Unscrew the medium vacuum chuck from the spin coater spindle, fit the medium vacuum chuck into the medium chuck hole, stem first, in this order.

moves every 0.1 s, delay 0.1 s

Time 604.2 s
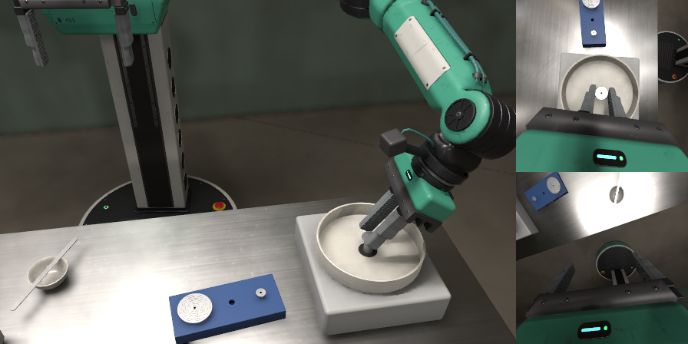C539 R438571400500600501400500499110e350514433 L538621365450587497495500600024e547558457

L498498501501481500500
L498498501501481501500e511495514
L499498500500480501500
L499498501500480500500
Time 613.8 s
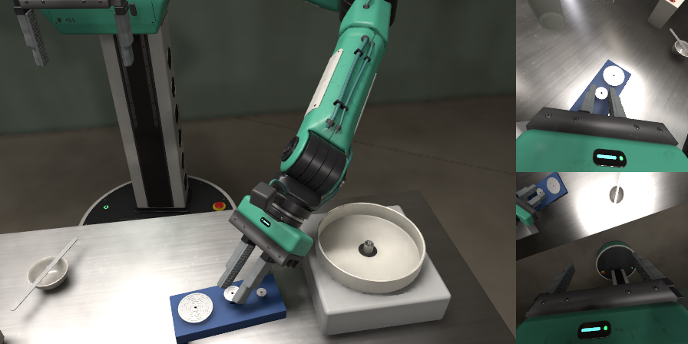C539 R438571400500600501400500499110e350514433 L488634350445570454436500576024e548566459

L500499501498499502500
hold
hold
hold
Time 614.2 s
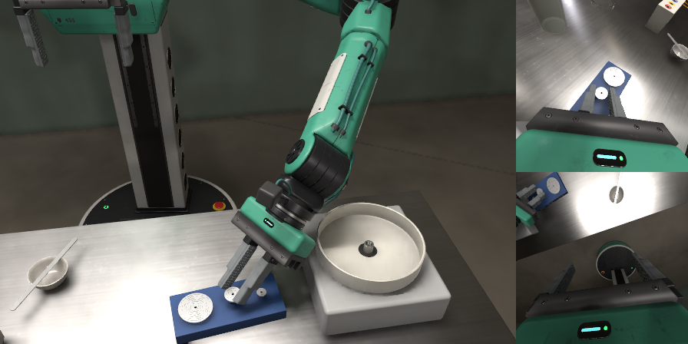C539 R438571400500600501400500499110e350514433 L488634349444567452435500576024e549569461

hold
L498500502
hold
L498501502
hold
L499501502
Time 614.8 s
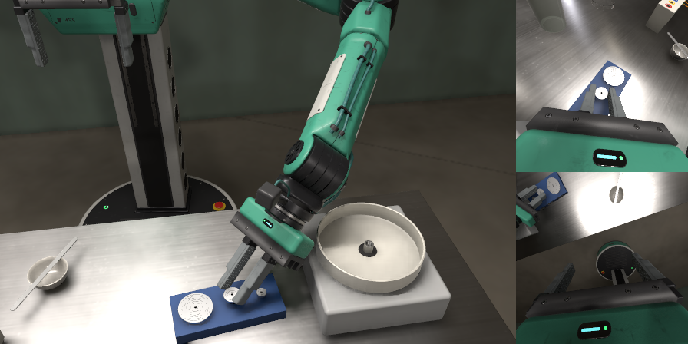C539 R438571400500600501400500499110e350514433 L487634350444567452435500576024e549569461

L499501501
L499501501
L499501501
hold
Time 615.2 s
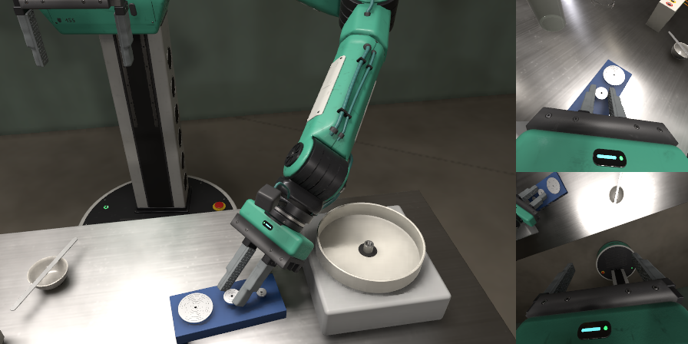C539 R438571400500600501400500499110e350514433 L487635350444567452435500576024e549569461

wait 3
L499500501
L499502501
L499503502
L499502501
